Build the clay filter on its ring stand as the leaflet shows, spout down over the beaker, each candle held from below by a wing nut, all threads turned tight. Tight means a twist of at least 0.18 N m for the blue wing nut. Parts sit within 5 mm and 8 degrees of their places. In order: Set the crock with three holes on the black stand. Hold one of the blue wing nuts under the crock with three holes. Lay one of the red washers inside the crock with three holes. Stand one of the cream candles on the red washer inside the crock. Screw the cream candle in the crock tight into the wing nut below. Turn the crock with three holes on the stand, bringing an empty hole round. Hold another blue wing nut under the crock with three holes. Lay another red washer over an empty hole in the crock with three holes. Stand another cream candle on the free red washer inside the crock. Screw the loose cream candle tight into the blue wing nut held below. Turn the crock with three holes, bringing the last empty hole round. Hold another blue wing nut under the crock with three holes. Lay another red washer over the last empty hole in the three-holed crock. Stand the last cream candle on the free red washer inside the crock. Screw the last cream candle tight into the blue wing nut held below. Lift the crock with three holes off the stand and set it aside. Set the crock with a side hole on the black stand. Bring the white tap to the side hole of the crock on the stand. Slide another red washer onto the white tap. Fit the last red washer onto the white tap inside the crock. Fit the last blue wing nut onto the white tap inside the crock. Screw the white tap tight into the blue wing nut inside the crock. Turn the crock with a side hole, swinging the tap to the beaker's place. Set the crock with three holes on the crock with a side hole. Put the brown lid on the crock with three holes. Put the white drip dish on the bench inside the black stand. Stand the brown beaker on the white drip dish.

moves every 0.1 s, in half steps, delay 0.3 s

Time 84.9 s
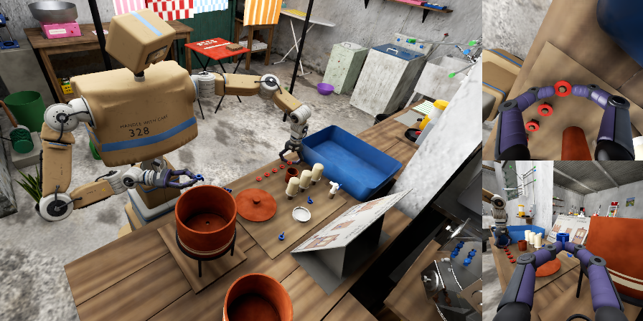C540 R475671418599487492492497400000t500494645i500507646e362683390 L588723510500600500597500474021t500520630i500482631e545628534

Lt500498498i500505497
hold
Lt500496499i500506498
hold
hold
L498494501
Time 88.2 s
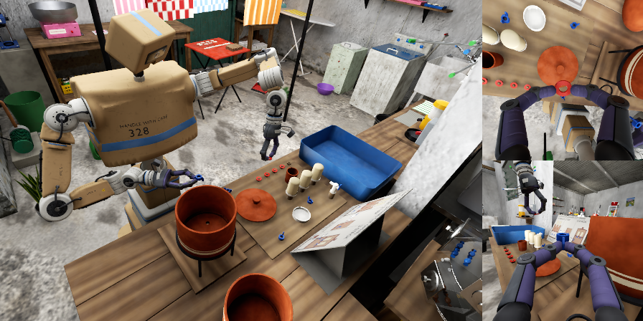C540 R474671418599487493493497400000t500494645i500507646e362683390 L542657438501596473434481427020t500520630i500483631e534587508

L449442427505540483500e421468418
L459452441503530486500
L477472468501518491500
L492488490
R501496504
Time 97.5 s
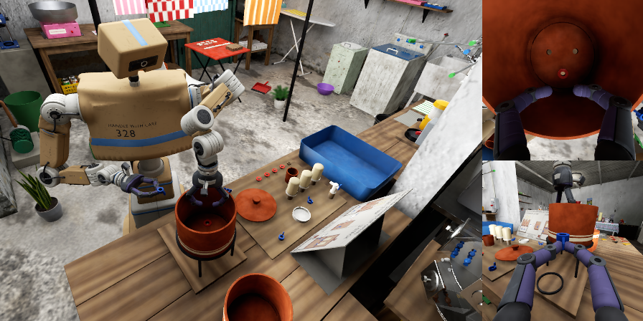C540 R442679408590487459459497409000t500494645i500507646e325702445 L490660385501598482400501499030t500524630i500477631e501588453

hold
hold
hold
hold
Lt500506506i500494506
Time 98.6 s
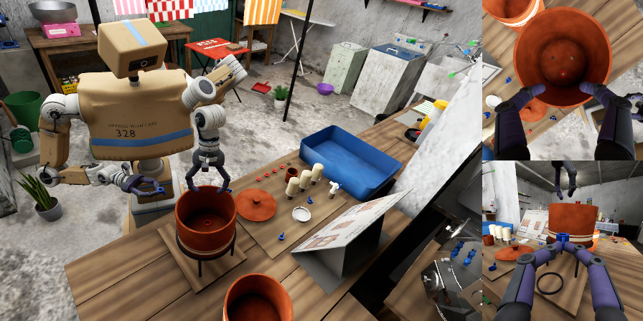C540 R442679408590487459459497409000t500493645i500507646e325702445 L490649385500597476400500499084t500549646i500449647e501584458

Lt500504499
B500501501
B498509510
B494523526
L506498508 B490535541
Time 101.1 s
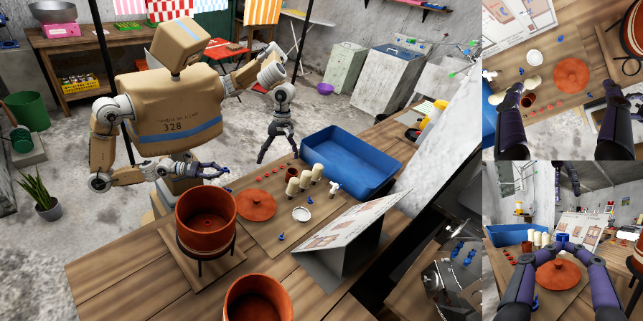C540 R498679439598487487486497401000t500493645i500507646e375702441 L550649431507597477404500471126t500575646i500426647e540584503

L511508510499480507500t500488500i500512500
L522520519497460512500
L530528524497448517500t500489499i500510499
L531528525496442520500t500493499i500509499
L531528525496438521500t500494500i500511500
L528526524496438521500t500494500i500512500
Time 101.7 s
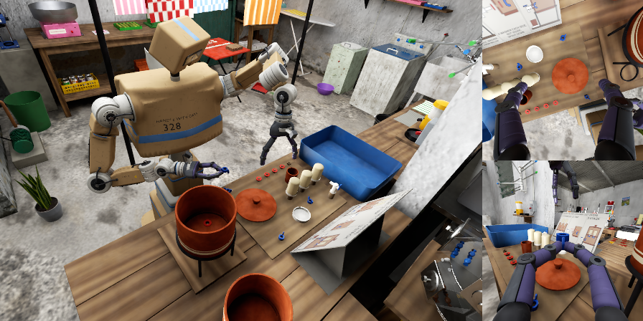C540 R498679439598487487486497401000t500493645i500507646e375702441 L553652433506597477411494454110t500564646i500437647e546586506

L526524523498438521500t500494500i500512500e527518516
L525524522500438520500t500493500i500511500e522516514
L525524522500438520500t500493500i500511500
L527524521500438520500t500492500i500505500
L527522521501436522500t500492500i500504500e524522514
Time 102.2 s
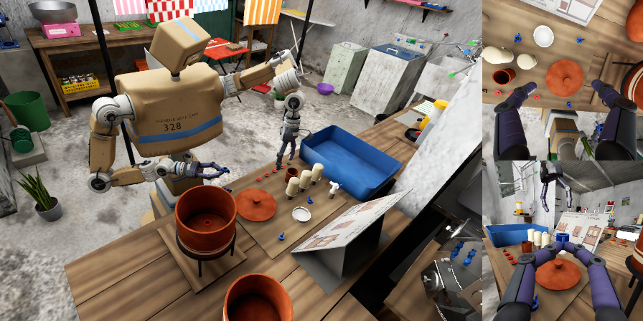C540 R498679439598487487486497401000t500493645i500507646e375702441 L562661440500597476457478412083t500553646i500454647e555592511

L524522520501436522500t500492500i500502500e519516513
L522522521502438519500t500503500i500504500
L524524520504440518500t500498500i500510499
L524524520504440518500i500502500
L524524520504438518500t500492499i500505499
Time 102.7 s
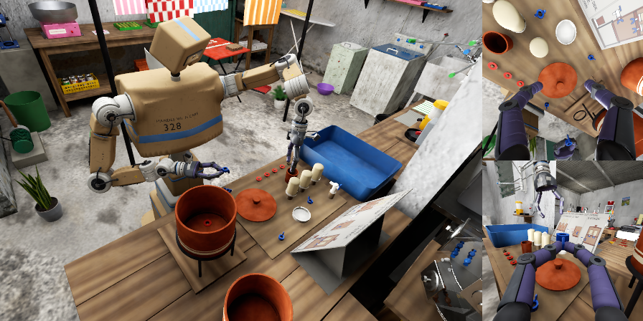C540 R498679439598487487486497401000t500493645i500507646e375702441 L569667444496597476511476403066t500542646i500460647e562598516

L524526520504436518500t500499500i500497500e514518511
L524528520504438518500t500498500i500496500e511516510
L524530520505438520500
L522534521506438519500t500499500
L518534516505446515500
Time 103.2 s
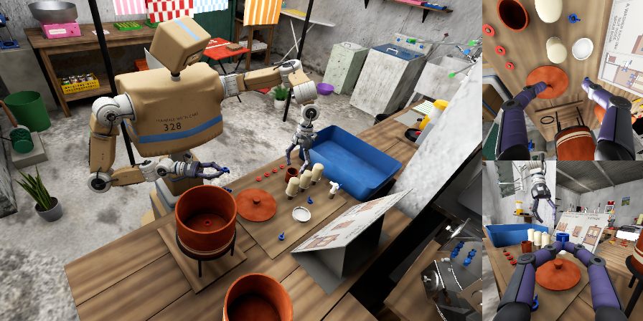C540 R498679439598487487486497401000t500493645i500507646e375702441 L576675449493597476568487428060t500540646i500464646e566603519

L511532510503454512500
L502518505502474505500
hold
L496496502500500500500
hold
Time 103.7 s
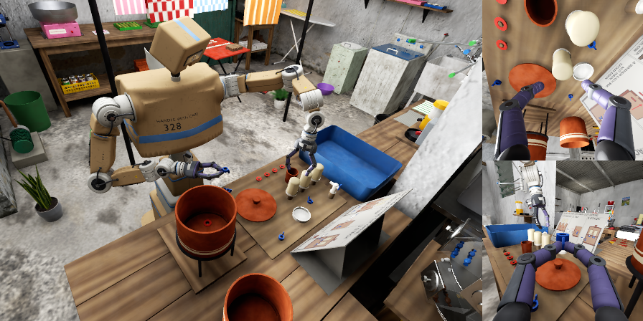C540 R498679439598487487486497401000t500493645i500507646e375702441 L581683453491597476593500463061t500539646i500462646e570610521

hold
hold
hold
hold
hold
L496520495
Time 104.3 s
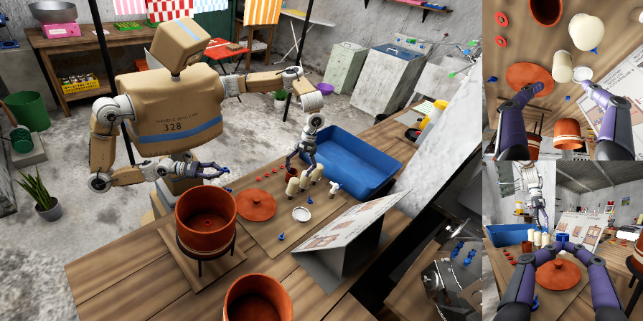C540 R498679439598487487486497401000t500493645i500507646e375702441 L581683453491597476593500464061t500539646i500462646e570610521

L496540491
L496546491
L494540492
L494532496
L495522498
L497510499
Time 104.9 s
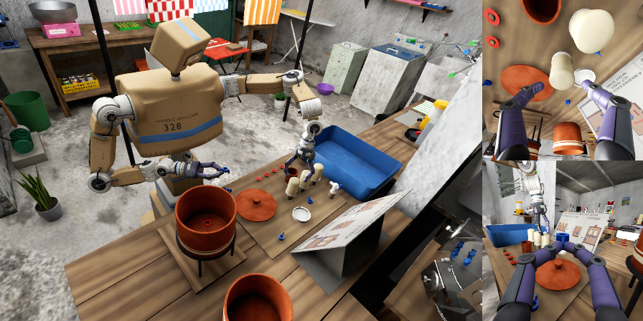C540 R498679439598487487486497401000t500493645i500507646e375702441 L580693451491597476593500464061t500539646i500461646e570615519

hold
hold
Lt500495500i500505500
hold
Lt500495500i500505500
Lt500495500i500505500
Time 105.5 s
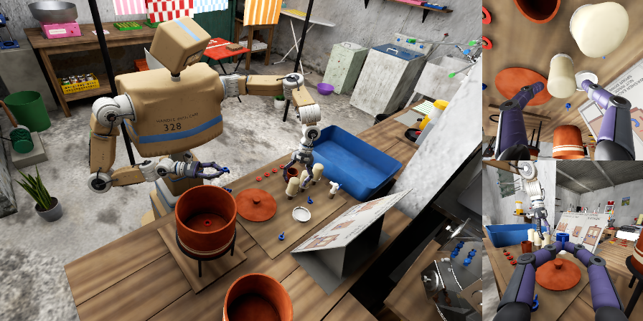C540 R498679439598487487486497401000t500493645i500507646e375702441 L580696450491597476593500464060t500539646i500462646e571617518

Lt500495500i500505500
Lt500495500i500505500
Lt500495500i500505500
Lt500496499i500507499
Lt500485496i500524493
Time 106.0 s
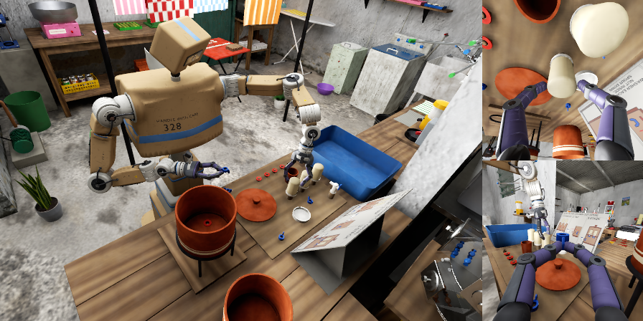C540 R498679439598487487486497401000t500493645i500507646e375702441 L580696450491597476593500464046t500531646i500468647e571617518

Lt500475490i500538484
Lt500471488i500542480
L496496502t500470488i500542480
hold
hold
hold
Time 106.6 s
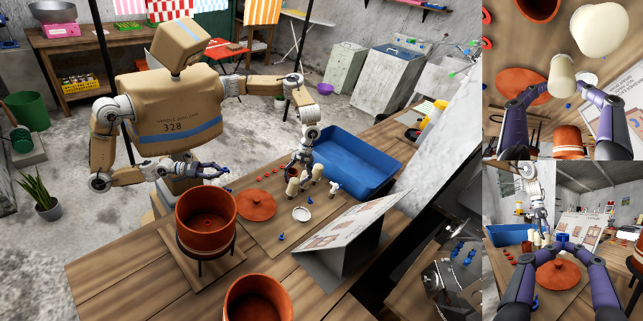C540 R498679439598487487486497401000t500493645i500507646e375702441 L580696450491597476593500464041t500528645i500471646e571617518

hold
hold
L496494502
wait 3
L496486502
L496476502
L497466499
L497458499
L496452502
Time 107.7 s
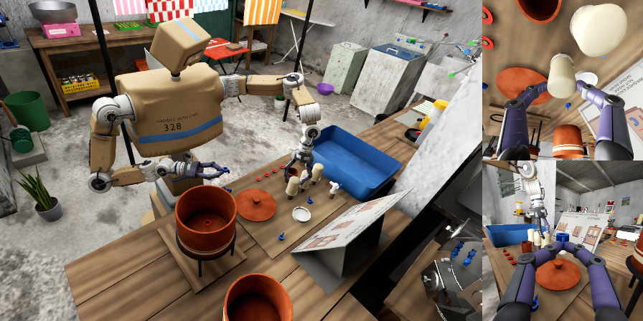C540 R498679439598487487486497401000t500493645i500507646e375702441 L580694450491597476593500464041t500528645i500471646e571616519

L496448502
L493436499500496500500
L485420496497490499500e483452501
L468402488493482499500e479440512
L451392483491474500500e473436514
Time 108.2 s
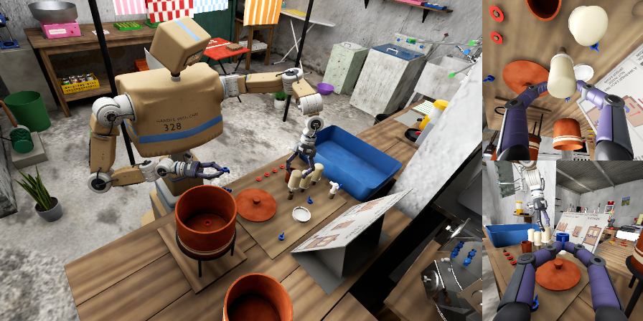C540 R498679439598487487486497401000t500493645i500507646e375702441 L580682450491596475594500465041t500528645i500471646e569610519

L437392478489468500500e467436508
L426392472489466500500e460434503
L421396470488464499500e453436493
L423398469490462498500e441436487
L425400470490462498500e428432482
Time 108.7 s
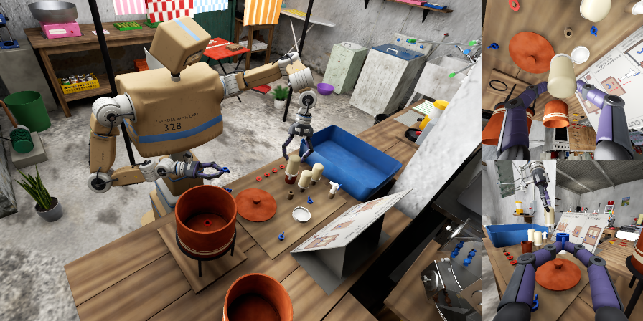C540 R498679439598487487486497401000t500493645i500507646e375702441 L566653444500594465600497492041t500528645i500471646e561593523

L427400469489462496500e420436479
L438418475490470498500e427452480
L452436482493478499500e437464487
L473462493496488500500e459478492
hold
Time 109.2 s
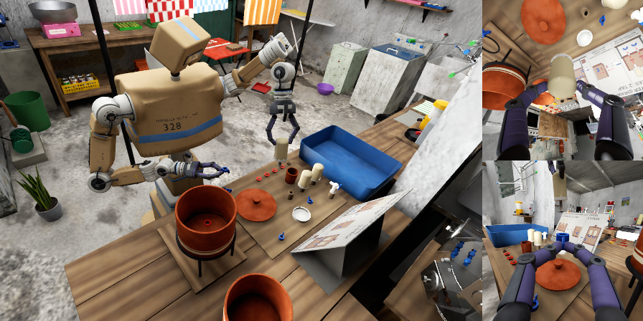C540 R498679439598487487486497401000t500493645i500507646e375702441 L549631436514590459598495521041t500528645i500471646e544577519

hold
hold
L499496503
hold
B499496496
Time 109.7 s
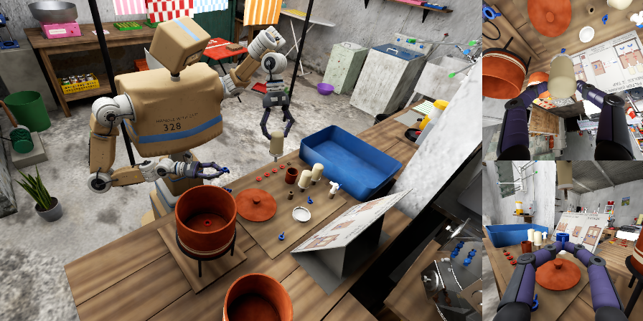C540 R498679439598487487486497401000t500493645i500507646e375702441 L546626435516590459596495527041t500528645i500471646e538574518

B497484484
B494470470
B492461461
B492460460
B494467466
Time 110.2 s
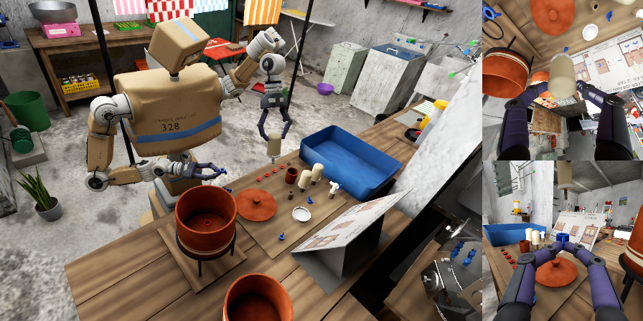C540 R490679434598487482482497402000t500493645i500507646e365702441 L538627429514590458597496522041t500528645i500471646e532574511

B497480480
L511500507 B500487486
B504480479
B507467465
L482496491501500497500 B508460458
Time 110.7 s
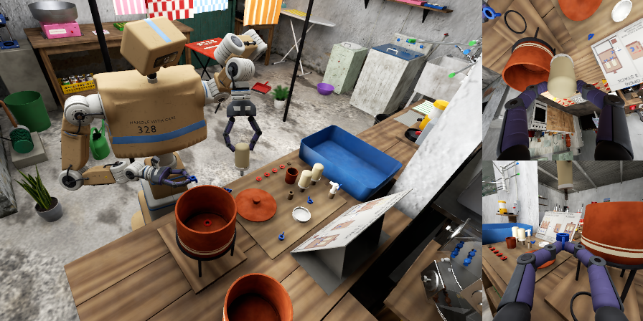C540 R468679424595487473472497404000t500493645i500507646e347702444 L515626413510590457599495512041t500528645i500471646e520574497

L482494495 B508462460
B506473472
hold
hold
hold
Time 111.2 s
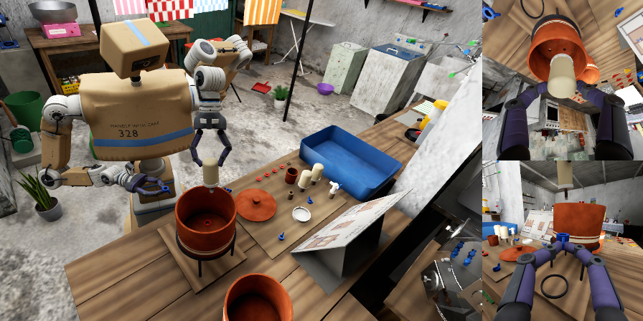C540 R442679407591487461460498408000t500493645i500507646e326702443 L487626391505590456600494500041t500528645i500471646e504574474

hold
hold
hold
hold
hold
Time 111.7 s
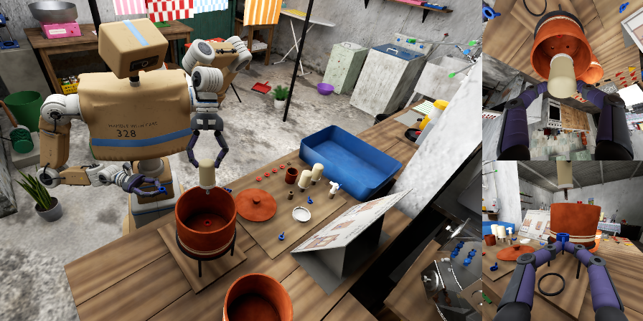C540 R443679408591487461460497408000t500493645i500507646e325702443 L488626391505590456600495499041t500528645i500471646e503574473

hold
hold
hold
Re500496487
Re497492474
Re497490469 L500498503
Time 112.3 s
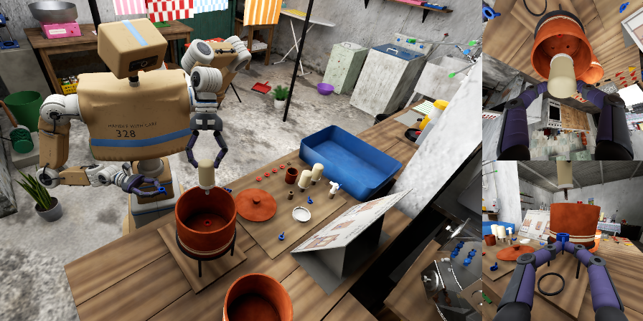C540 R443679408591487461460497408000t500493645i500507646e325702443 L489626391505590456600495500041t500528645i500471646e504574474

R506518498 L500518497507500502500
R515544493 L503544487515500503500
R522562489500502500500 L503566479522500505500
R523566486501502502500 L503574479524500506500
R525564487 L504572483519500505500
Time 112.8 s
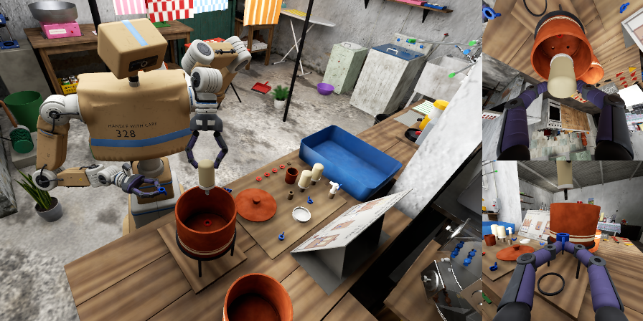C540 R444681408591487461460497408000t500493645i500507646e326701439 L489629391504591459600496499041t500528645i500471646e503576470

R530560486501502502500 L503564487513500503500
R541546481 L501538494
R552534478
R562520474 L500498503
R564506473
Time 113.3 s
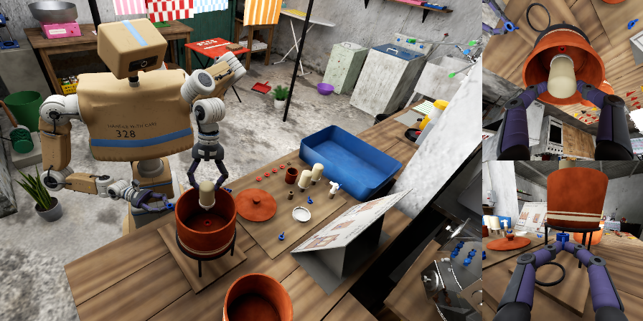C540 R451699403590488459459498409000t500493645i500507646e334703441 L490648386500597475600500499041t500528645i500471646e500584458

R567498471
R564496470
R564496470
R564496473 L498496504
R555492478
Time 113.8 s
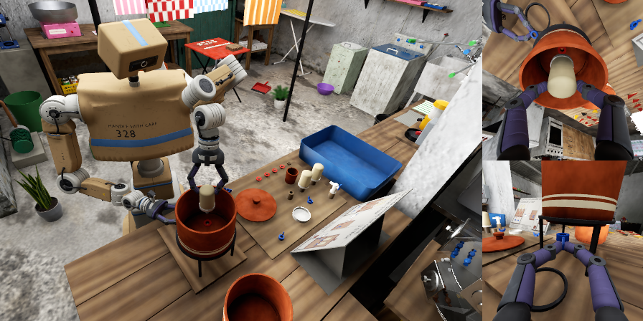C540 R468702396590487459458498409000t500493645i500507646e352702437 L490649386500597475600500499041t500528645i500471646e501584458

R540490482
R530486486
R525484489e529482481
R513488494e519486482
R504494499
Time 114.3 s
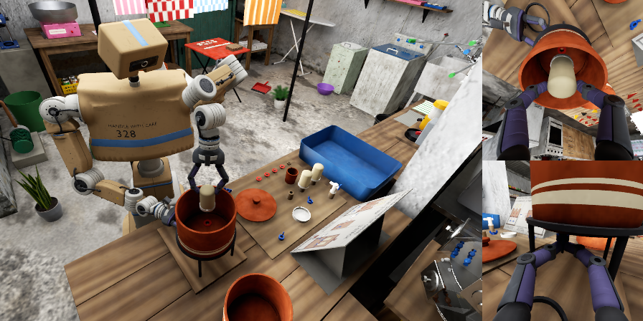C540 R482701389590488459458498409000t500493645i500507646e367698434 L490649386500597474600500499041t500528645i500471646e501584459

hold
hold
R498496501
hold
hold
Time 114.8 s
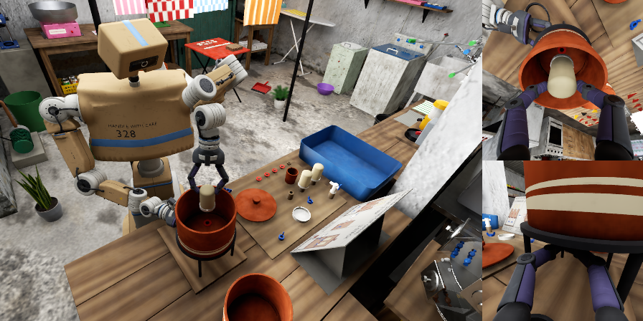C540 R486700388590488459458498409000t500493645i500507646e369696433 L490649386500597474600500499041t500528645i500471646e501584459

L497498503
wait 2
L498524504
L498550504500502500500
R500498503 L500562503
L500556503
R498496504 L497534503
hold
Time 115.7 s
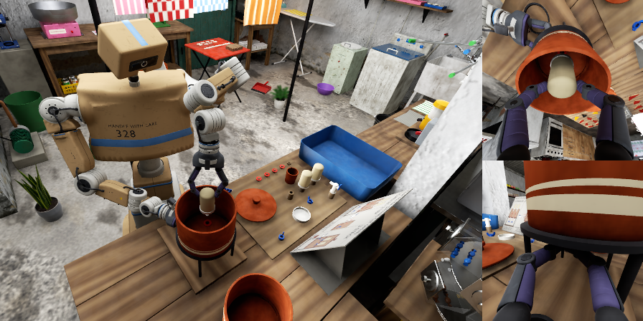C540 R485700388590488459458498409000t500493645i500507646e369696433 L490656386500597475600500498041t500528645i500471646e505588457

hold
hold
hold
hold
hold
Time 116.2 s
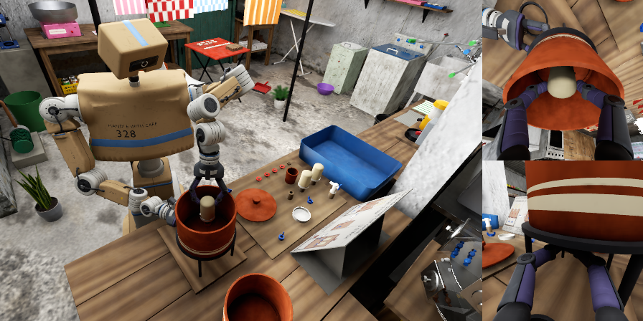C540 R486700388590488459458498409000t500493645i500507646e369696433 L490663386500597474600500498041t500528645i500471646e507590456

R497496503
hold
Lt500472489i500543479
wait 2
L497498503
L498502504500498500500
L498506504
L498508501
L498506501
L497506503
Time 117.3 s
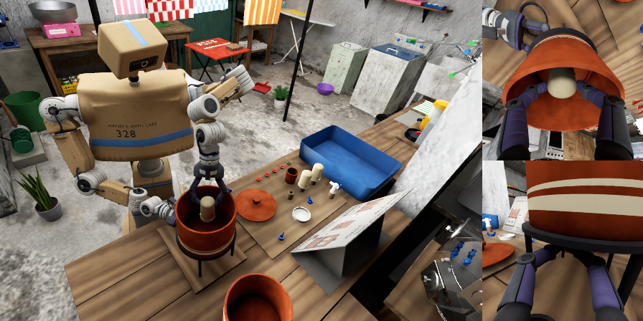C540 R486700388590488459458498409000t500493645i500507646e369697433 L490664386500597475600500499041t500528645i500471646e508590456

L495506504
L497506503e496502495
L498506501e496502495
L497506503e498504494
L497508503
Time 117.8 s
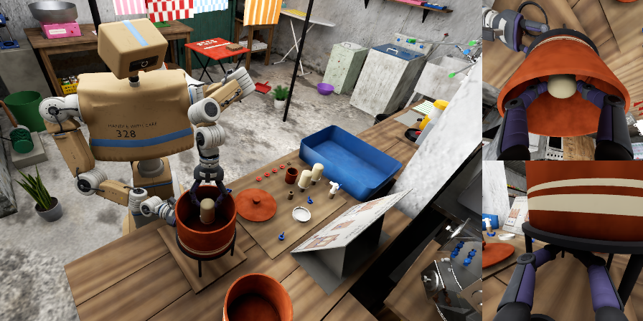C540 R486700388590488459458498409000t500493645i500507646e369697433 L491667386500597475600500499041t500528645i500471646e508591456

L498508504
L498508504
L497508503
L497508503
R498496501500500500500 L497496503
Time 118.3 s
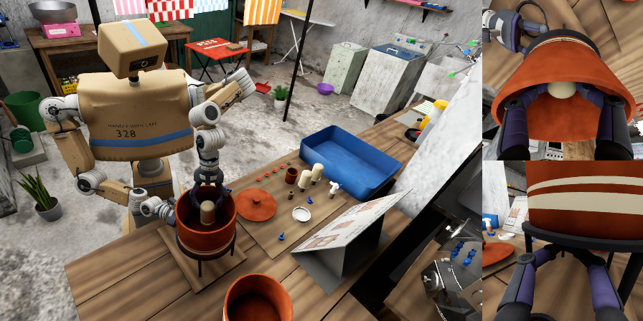C540 R486701388590489459458498409000t500493645i500507646e369696433 L490669386500597474600500499041t500528645i500471646e509592456

hold
hold
hold
hold
hold
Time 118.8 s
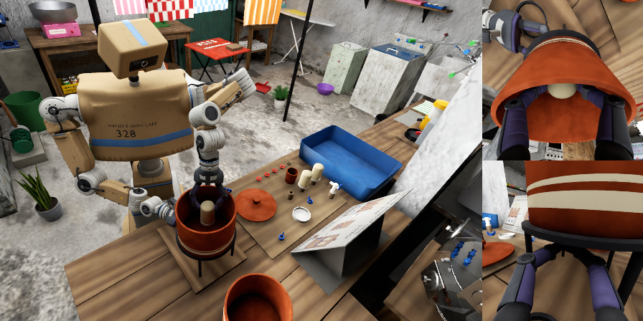C540 R486701388590489459458498409000t500493645i500507646e369696433 L490669386500597475600500499041t500528645i500471646e509592455

R496492501 L498506501
R496490501 L498516501500502500500
R498486501 L497518503500506500500
L497518503500512500500
L497516503502520499500
Rt500526484i500463474 L498516504503526500500t500471489i500541482
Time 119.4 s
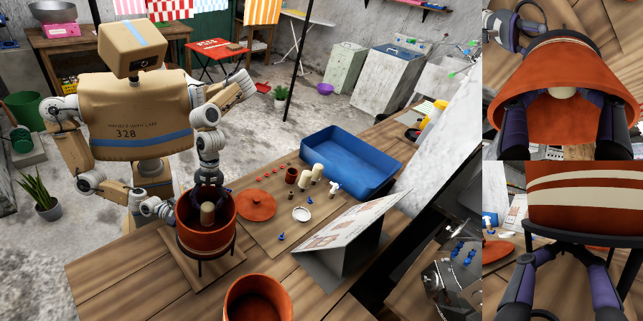C540 R485701388591491459458498409000t500493645i500507646e368697433 L491670386499597474600500497040t500528645i500471646e510593455

R500486500 L498512504503528500500
R500492500 L498510504503528500500
R498496501e508494494 L497510503500520500500
R498500501
hold
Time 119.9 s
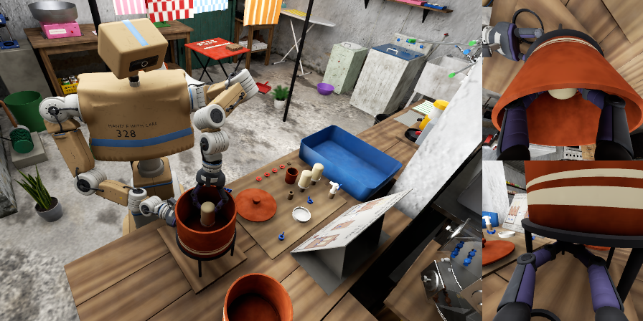C540 R485702388591490459458498409000t500494645i500507646e368697433 L491670386494597475597500476040t500529645i500472645e511593456

L495508504503500500500
hold
hold
R498484501 L497508503
R498476501 L497510503
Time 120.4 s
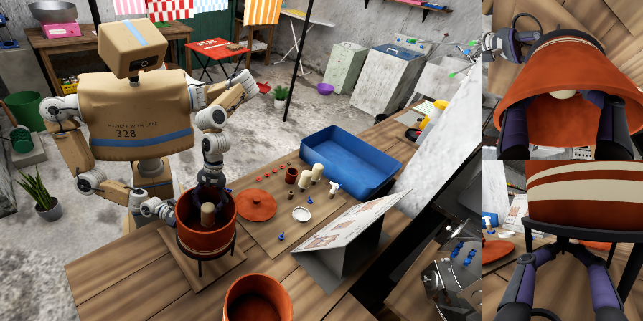C540 R485702388591490459458498409000t500494645i500507646e369696432 L491671386493597475596500473040t500529645i500472646e512593456

R498474501 L495514504
R500476500 L495520504
L495522504
R500480500
R500486500 L497520505
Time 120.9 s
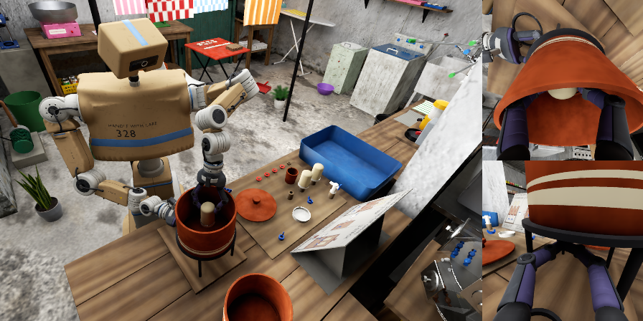C540 R485701389591491459458498409000t500494645i500507646e368696432 L491671386493597475596500473040t500528645i500471645e512593456

R500492500 L498516504
R500494500
R500496500
R500496500
hold
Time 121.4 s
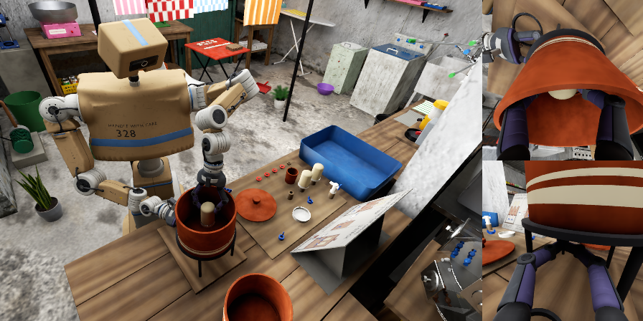C540 R485702388591490459458498409000t500494645i500507646e368696432 L491671386493597475596500473040t500528645i500471645e512594456

hold
R500484500496500493500 L497514503
R500476500494500490500e509494492
R500474500 L495520504
R500474500 L497526505
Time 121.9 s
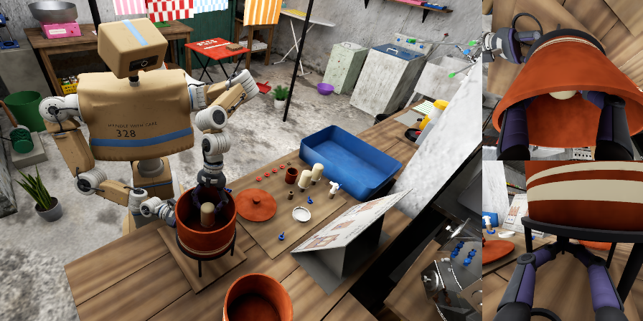C540 R485702388590489459458498409000t500494645i500507646e369696433 L491671386493597475596500473040t500528645i500471645e512594456

hold
L497520503
R498494501498500501500 L497510503
R497502503502500506500 L497506503
R497506503 L497504503
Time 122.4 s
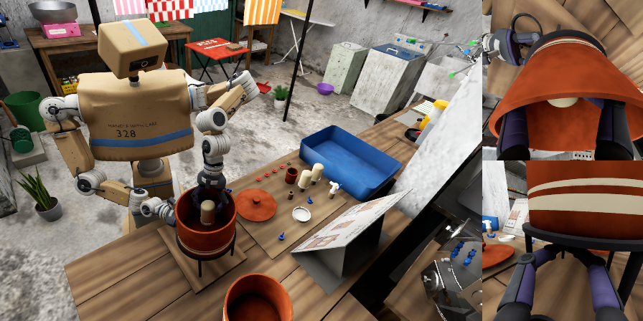C540 R485700388590486459458498409000t500494645i500507646e369696432 L491673386493597475596500473040t500528645i500472645e512595456

R497510500
hold
L497500503
R497502503
hold
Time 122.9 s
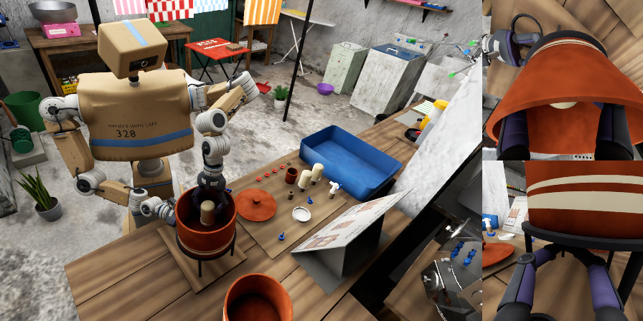C540 R486701388590488459458498409000t500494645i500507646e369696432 L491674386493597476596500473040t500528645i500471646e512595455

hold
hold
hold
hold
R496500501
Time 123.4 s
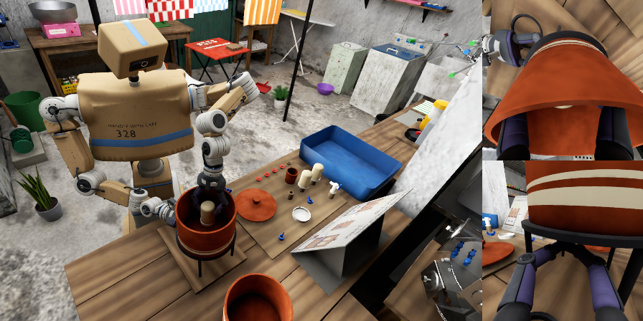C540 R486701388590488459458498409000t500494645i500507646e369696432 L491674386493597476596500473040t500528645i500471646e512595455

hold
hold
hold
R497490503501500504500 L497486503
R497482503504500507500 L497478503
R497482503502500506500 L496486501
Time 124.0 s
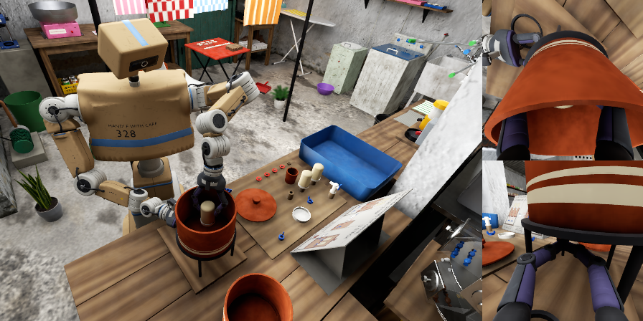C540 R485702388590489459458498409000t500494645i500507646e369696432 L491674386493597476596500473040t500528645i500471646e512595455

R496488501 L497500503
hold
hold
R498502501499500496500 L497494503
R498510501496500493500 L497492503
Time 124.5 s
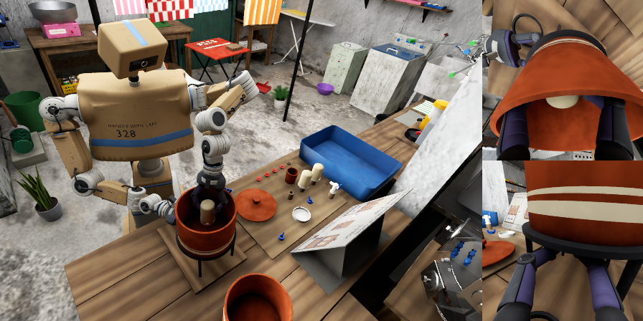C540 R485699388591493459458498409000t500494645i500507646e367696430 L491673386493597476596500473040t500528645i500471646e512595456

R498514501
R497510503497500497500
hold
hold
R498498501
